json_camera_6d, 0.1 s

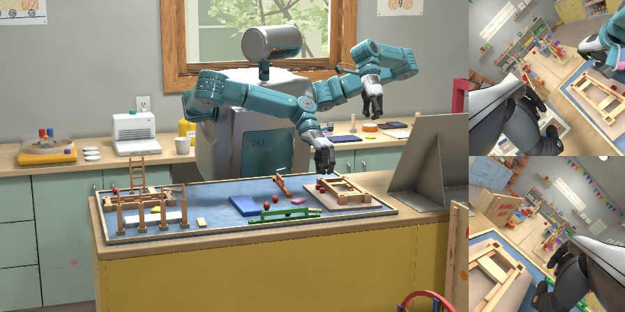R 258 57 1842, 8 100 -2, 23 -4 -97, 16, tips 17 25 107, 17 68 108, 6 44 71. L 416 -110 1991, 1 97 25, -19 -24 95, 17, tips 17 -24 106, 17 -69 107, 6 -44 75. Base. Camera 591, -1 -97 -24
{"right": {"position": [0.258, 0.057, 1.842], "rotation": [0.970, -0.076, 0.233, 0.231, -0.039, -0.972], "gripper": 0.016, "thumb": [0.017, 0.025, 0.107], "index": [0.017, 0.068, 0.108], "middle": [0.006, 0.044, 0.071]}, "left": {"position": [0.416, -0.110, 1.991], "rotation": [-0.982, 0.058, -0.181, -0.190, -0.239, 0.952], "gripper": 0.017, "thumb": [0.017, -0.024, 0.106], "index": [0.017, -0.069, 0.107], "middle": [0.006, -0.044, 0.075]}, "base": [0.000, 0.000, 0.000]}

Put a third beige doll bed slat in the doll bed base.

{"right": {"position": [0.204, 0.046, 1.825], "rotation": [0.968, -0.075, 0.238, 0.238, -0.006, -0.971], "gripper": 0.015, "thumb": [0.017, 0.025, 0.107], "index": [0.017, 0.068, 0.107], "middle": [0.006, 0.044, 0.074]}, "left": {"position": [0.384, -0.075, 1.962], "rotation": [-0.992, 0.048, -0.117, -0.125, -0.235, 0.964], "gripper": 0.018, "thumb": [0.017, -0.024, 0.106], "index": [0.017, -0.069, 0.107], "middle": [0.006, -0.044, 0.074]}, "base": [0.000, 0.000, 0.000]}
